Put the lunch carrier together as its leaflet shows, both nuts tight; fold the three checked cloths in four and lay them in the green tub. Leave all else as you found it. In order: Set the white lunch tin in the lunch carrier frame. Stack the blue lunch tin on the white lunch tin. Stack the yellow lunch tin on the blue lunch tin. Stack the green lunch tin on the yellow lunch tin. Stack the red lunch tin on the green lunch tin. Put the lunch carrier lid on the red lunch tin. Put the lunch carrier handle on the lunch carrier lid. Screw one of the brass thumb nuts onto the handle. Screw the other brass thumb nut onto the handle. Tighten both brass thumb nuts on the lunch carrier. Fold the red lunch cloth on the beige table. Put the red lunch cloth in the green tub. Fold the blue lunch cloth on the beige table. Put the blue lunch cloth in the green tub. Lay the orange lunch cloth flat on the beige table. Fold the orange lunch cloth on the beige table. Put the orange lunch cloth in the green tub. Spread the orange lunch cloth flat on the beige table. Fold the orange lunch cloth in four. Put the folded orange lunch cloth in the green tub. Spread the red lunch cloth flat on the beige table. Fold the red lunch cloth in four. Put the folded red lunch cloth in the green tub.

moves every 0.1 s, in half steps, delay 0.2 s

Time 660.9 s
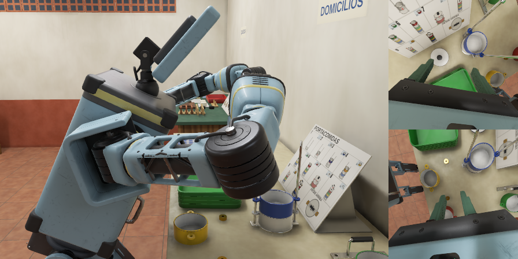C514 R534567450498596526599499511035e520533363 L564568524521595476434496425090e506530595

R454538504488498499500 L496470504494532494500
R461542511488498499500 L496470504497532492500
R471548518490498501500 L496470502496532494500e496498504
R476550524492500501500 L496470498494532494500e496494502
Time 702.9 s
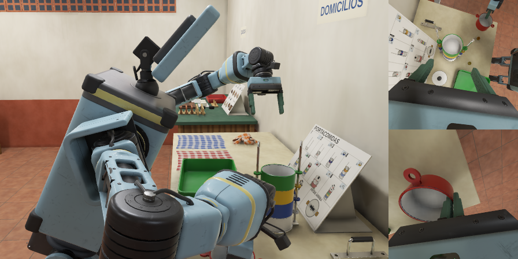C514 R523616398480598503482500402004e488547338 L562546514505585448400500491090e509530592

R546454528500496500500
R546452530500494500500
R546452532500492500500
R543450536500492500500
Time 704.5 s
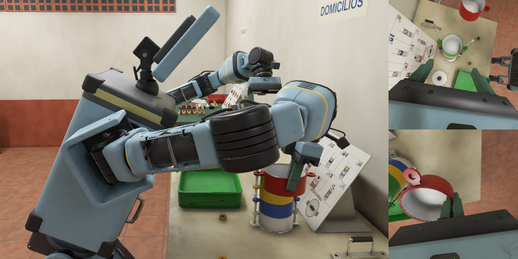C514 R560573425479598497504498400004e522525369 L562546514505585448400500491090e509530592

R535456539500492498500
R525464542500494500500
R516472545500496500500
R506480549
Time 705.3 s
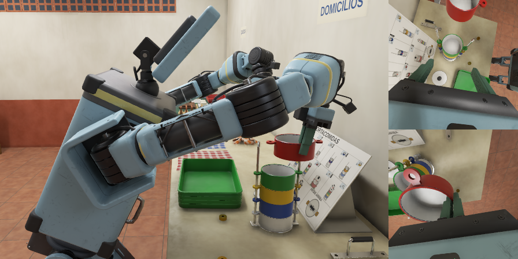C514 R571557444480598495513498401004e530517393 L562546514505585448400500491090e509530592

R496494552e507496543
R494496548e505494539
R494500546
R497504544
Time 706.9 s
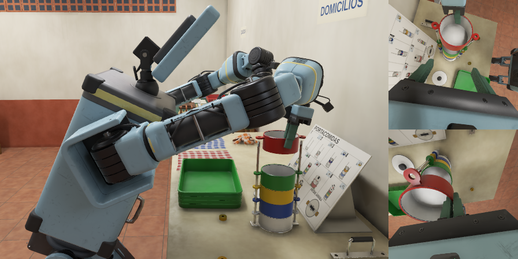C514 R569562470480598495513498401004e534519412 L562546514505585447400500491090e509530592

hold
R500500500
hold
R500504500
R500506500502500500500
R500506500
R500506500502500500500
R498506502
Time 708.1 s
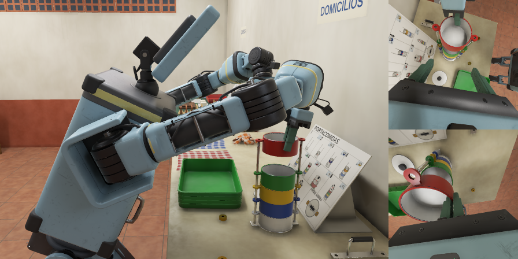C514 R569564470480598496513499401004e534520411 L562546514505585447400500491090e509530592

hold
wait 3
R500500502
hold
R498502502
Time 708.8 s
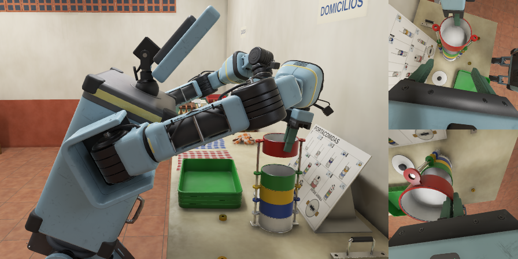C514 R569565470480598497513499401004e534519411 L562546514505585447400500491090e509530592

R498504500
R500506500
R500506500
R500508500
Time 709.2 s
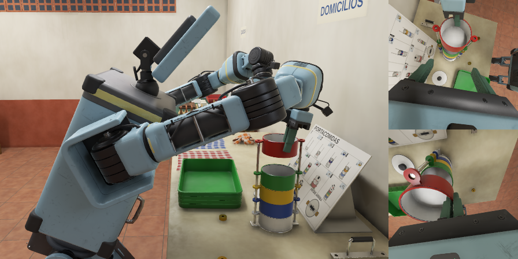C514 R569565470480598497513499401004e534520411 L562546514505585447400500491090e509530592

R500508500
R500508500
R500508500
R500508500
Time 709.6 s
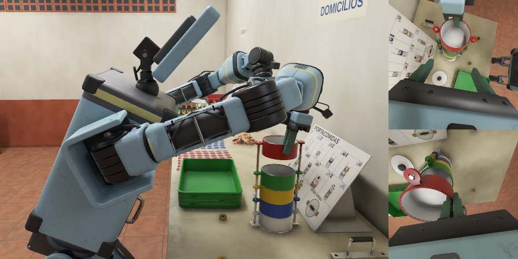C514 R569567470480598497513499401004e535521411 L562546514505585447400500491090e509530592

R500508500
R500508500
R500506500
R500508500
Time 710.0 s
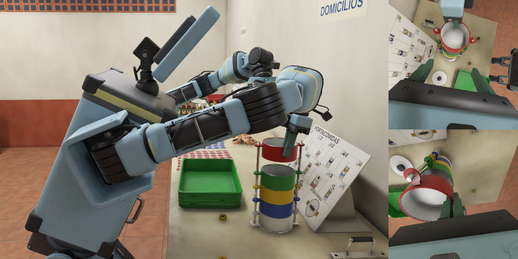C514 R569569470480598497513499401004e535522410 L562546514505585447400500491090e509530592

R500512500
R498512500
R498512500498500504500
hold
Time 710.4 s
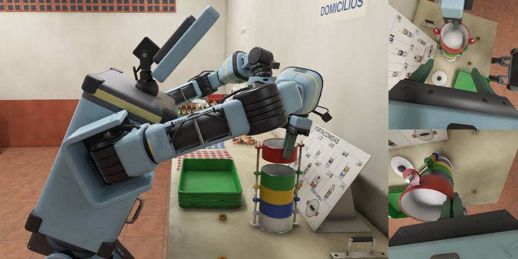C514 R569570470481598498512500401004e535522409 L562546514505585448400500491090e509530592

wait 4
R498504500
R498502500
R498498500498500506500
R498496500498500506500
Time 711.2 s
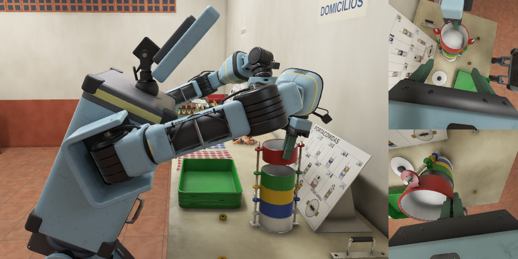C514 R569571470481598498512500401004e535522409 L562546514505585448400500491090e509530592

R498496500498500506500
R498494500
R498494500498502504500
R500494500498502506500
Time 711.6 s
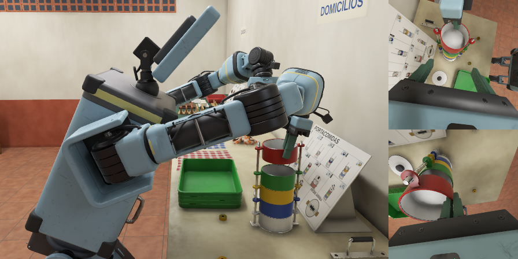C514 R569570470478597497512499401004e535522411 L562546514505585448400500491090e509530592

R500494500
R498494500500502502500
R500496500500502502500
R500498500
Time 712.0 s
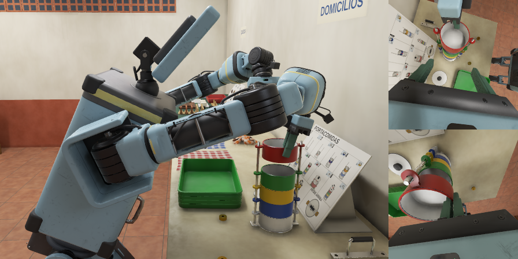C514 R568569470474597495511498401004e535522412 L562546514505585447400500491090e509530592

hold
hold
R500498500
hold
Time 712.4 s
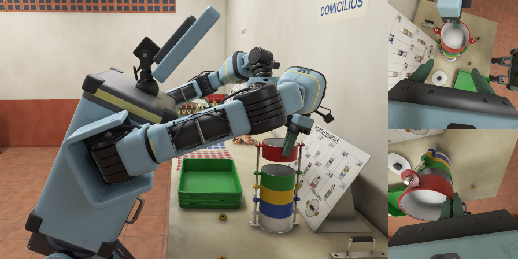C514 R568568470473596495510498401004e535523413 L562546514505585447400500491090e509530592

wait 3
R500500500
hold
R502502500
R502504500
R500504500
R500506500
R500508500
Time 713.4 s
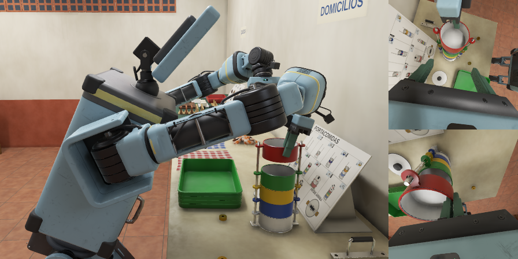C514 R568569470473596495510498401004e536523413 L562546514505585447400500491090e509530592

R500506500
R500504500
R500506500
hold
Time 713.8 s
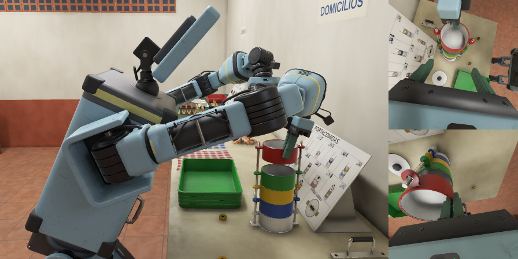C514 R568570470473596495510498401004e536524413 L562546514505585447400500491090e509530592

R500502500
R500502500
R500502500
hold
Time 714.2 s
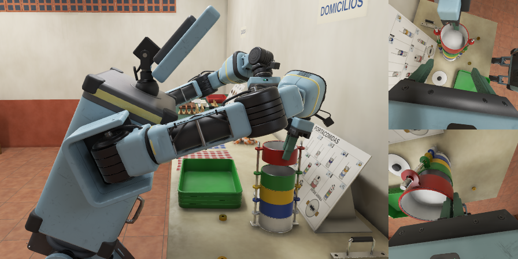C514 R568571470473596495510498401004e536524412 L562546514505585447400500491090e509530592

hold
R500502500
R500506500
R500510500e500498500
R500512500
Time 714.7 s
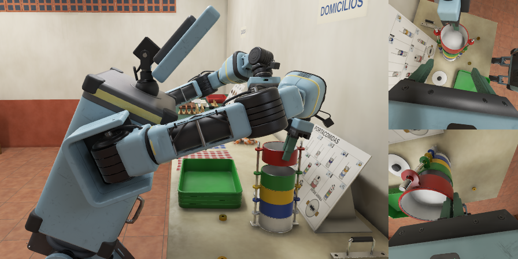C514 R568572470473596495510498401004e536525412 L562546514505585447400500491090e509530592

R500516500
R500522500
R500520500
R500516500
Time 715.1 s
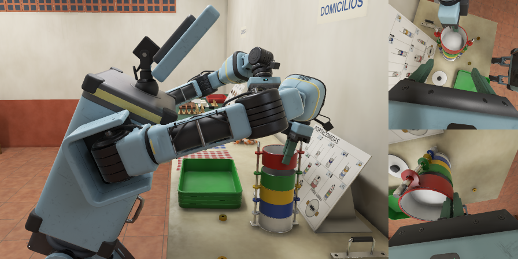C514 R568576470473596495510498401004e536525412 L562546514505585447400500491090e509530592

R500514500
R500512500
R500510500
R500508500
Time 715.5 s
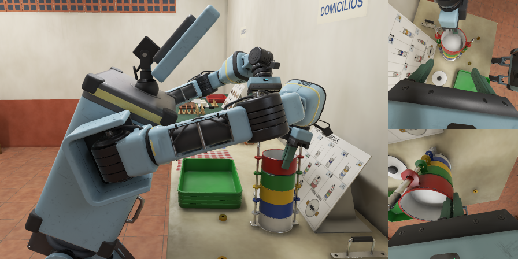C514 R569579470474596495510498401004e537527411 L562546514505585447400500491090e509530592

R500506500
R498506500
hold
hold
hold
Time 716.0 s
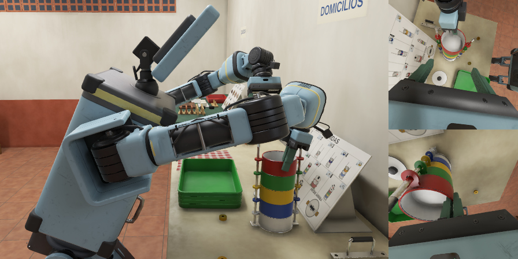C514 R569580470474596496510498401004e537528411 L562546514505585447400500491090e509530592

R500504500500500500524
R500502500
hold
hold
hold
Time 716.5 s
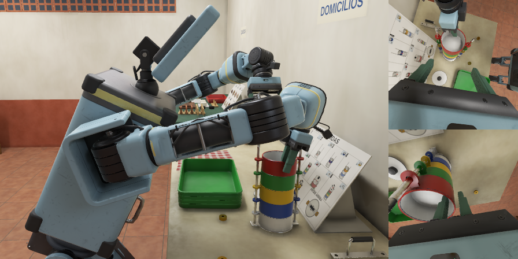C514 R569581470474596496510498401028e537528411 L562546514505585447400500491090e509530592

hold
R500496500
R500490500
R498482500
R498476500
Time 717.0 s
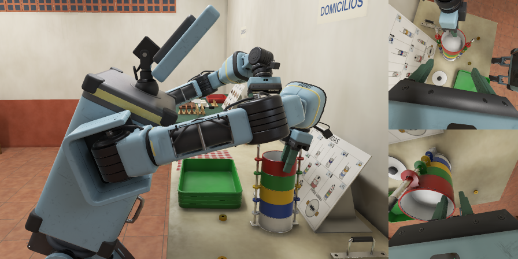C514 R569579470474596496510498401028e537527411 L562546514505585447400500491090e509530592

R500468500
R502462500e495480510
R502464496e494478506
R501468490
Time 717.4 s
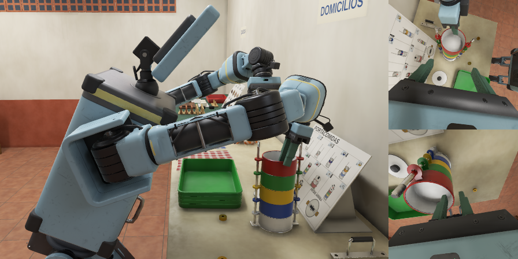C514 R568574470474596496510498401028e536526411 L562546514505585448400500491090e509530592

R502472478
R503482466
R504490454
R504494448
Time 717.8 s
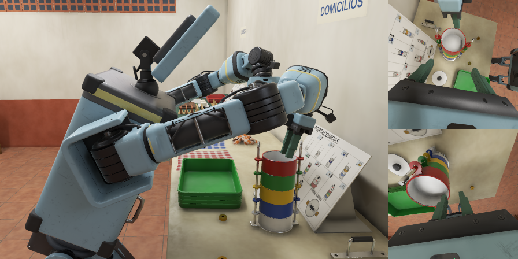C514 R569567465474596496510498401028e535522409 L562546514505585447400500491090e509530592

R504498450
R503498458e494494471
R504500470
R501500482
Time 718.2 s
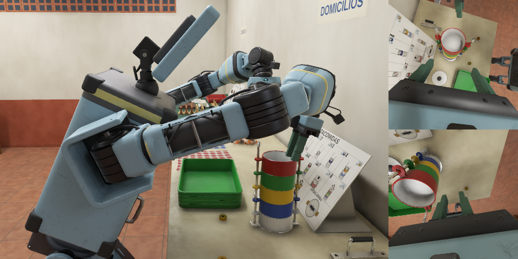C514 R570566455474596496510498401028e533521400 L562546514505585447400500491090e509530592

R501500492
hold
hold
hold
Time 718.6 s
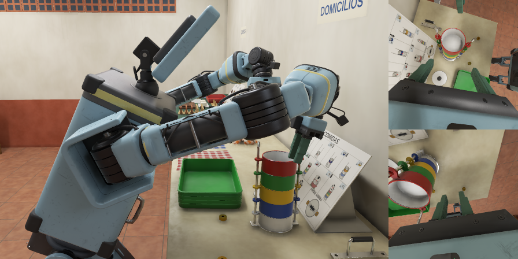C514 R570566452474596496510498401028e533521398 L562546514505585447400500491090e509530592

R504506496498500498500 L502508502
R513514493500500496512 L502516504504500500465
R523524488501500492500 L505532508508500501500
R532532480501502486500 L507546513510500501500
R540542477504502480500 L509560517512500501500
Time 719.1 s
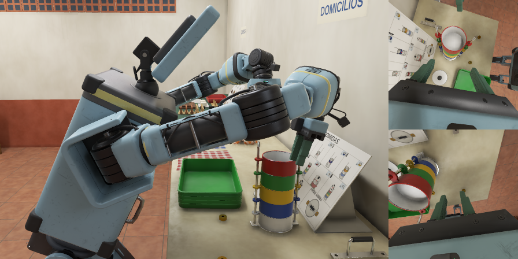C514 R572568451476597496510498401039e533522398 L563549514505586449400500491079e509531592

R548548474504502478500 L510566521516500501500
R550552472502502478500 L510572521518500501500e502512500
R551552470502502476500 L510574521518500501500
R550550472504502476500e498516476 L510572523516500501500
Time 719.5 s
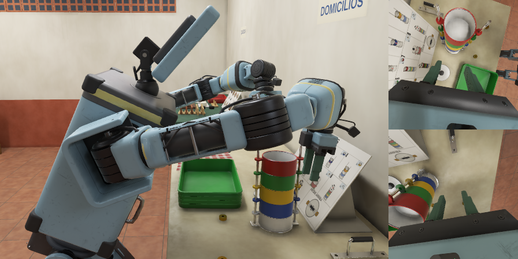C514 R581578446490599497508498400040e533525393 L565562518504591458400500492055e510535592

R550550472504502478500e498518478 L510570521516500501500
R550548476504502480500e499522482 L510572521516500501500
R550546482503502482500e505524492 L510572521518500501500
R551546490501500484500e508522505 L510574521518500501500
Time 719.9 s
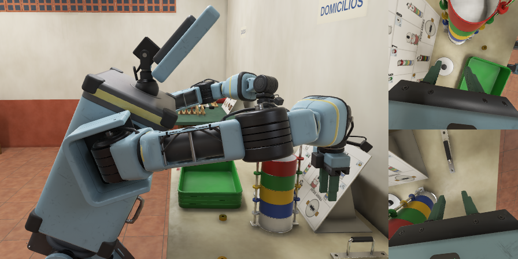C514 R594590439508600500506500400040e533531387 L567580523502596471400500492055e511539592

R550542498501500488500 L510572521516500501500
R550538506501500490500 L512570523516500501500
R550538508501500490500 L512570523518500501500
R549542510501500492500 L510572521518500501500e509514487
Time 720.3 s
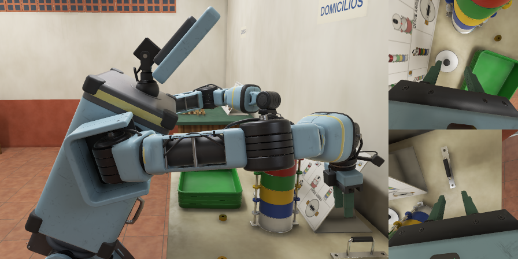C514 R605599438517599501506500400040e535537391 L569596528501599484400500492055e513544590

R550538508501500492500 L509566519516500499500
R544534507500500494500 L509560519514500499500
R536530507500500496500 L507554517512500501500
R526518506500500496500 L505534510508500501500
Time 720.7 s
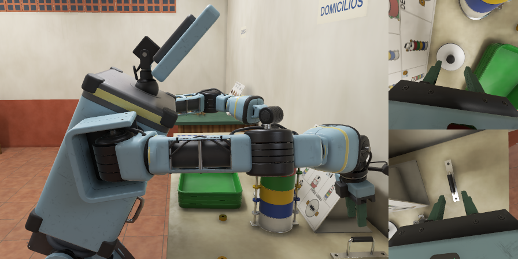C514 R615608440522598501506500400040e538543399 L571611533500600496400500492055e515548587

R516512503500500496500 L502520506
L500508502502500500500
L500502502
R500500500
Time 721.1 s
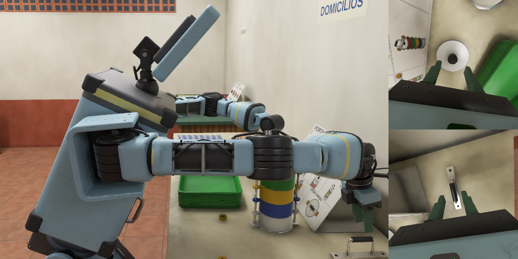C514 R619611441524597501506500400040e539547403 L572616534500600500400500492055e516551586

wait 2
R500504500 L500504500
R502508500500500500490 L500508500500498500490
R502516500 L500518500
R502522500 L502526502
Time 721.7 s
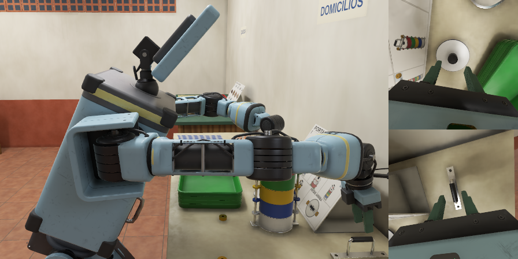C514 R619611441524597501506500400040e539547403 L572617534500600500400500492054e516551586

R504528500 L500534502
R504532500 L500536502
R504536500 L500540502e502512496
R504534500 L500540502
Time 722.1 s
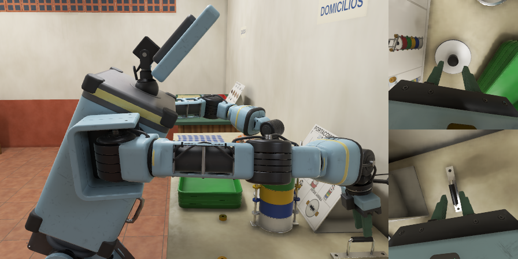C514 R620615441524597501506500400030e540550404 L572622535500600500400500491045e516553586

R502532500 L500536500
R502524500 L500530502
R502518500 L500520502
R502510500 L500512502
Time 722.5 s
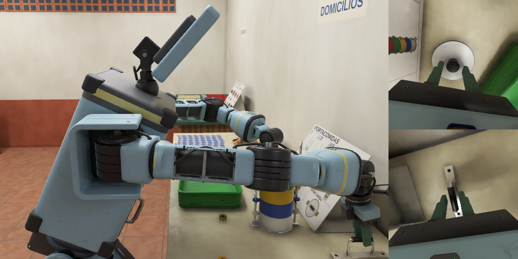C514 R620624441524597501506500400030e540555407 L572631535500600500400500491045e516558585

L500504500
R500502500
R500500498500500500470 L500500498500500500460
L500500500500500500460
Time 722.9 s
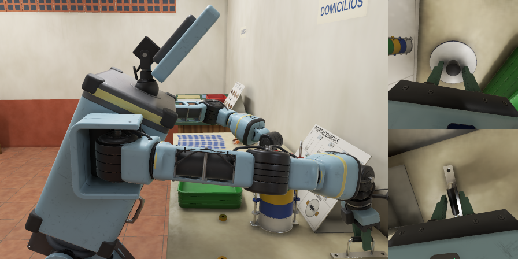C514 R621626441524597501506500400030e540556408 L572633535500600500400500491045e516558585

R500500500 L500500500500500500460
L500500500500500500469
hold
hold
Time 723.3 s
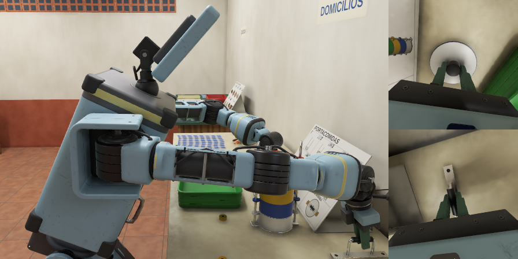C514 R621626441524597501506500400015e540556407 L572633535500600500400500491030e516558585

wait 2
R500496500 L500494500
R498490500 L500486500
R498478500 L500474500
R498468500 L498464500
R498460500e501470492 L498454500
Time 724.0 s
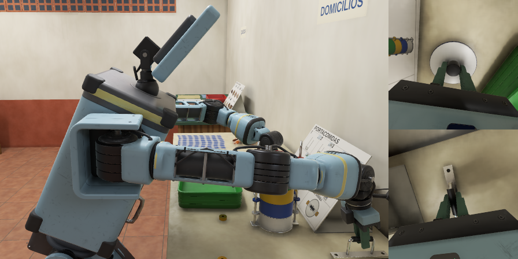C514 R620624441524597501506500400015e540555407 L572631535500600500400500491030e516557585

R496458500 L500446500
R494454500 L498442500e498468506
R490454499 L496440498e498464504
R482452499 L494436494
